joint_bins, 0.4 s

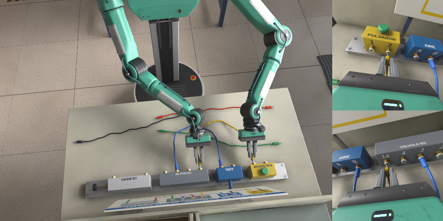R joints 42 -10 -53 53 -21 -54 -116, 775 104 66, 83 1 -56, 1 -100 0, 12. L joints 42 44 -63 79 10 -34 -118, 769 352 67, 83 0 -56, 0 -100 1, 12. Torso joints 822. Base. Camera 1094 -21 1326, -42 -1 -91, 8 100 -4

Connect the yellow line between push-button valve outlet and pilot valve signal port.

132 125 129 118 129 133 129 0 132 125 126 121 131 131 125 1 128 128 128 128
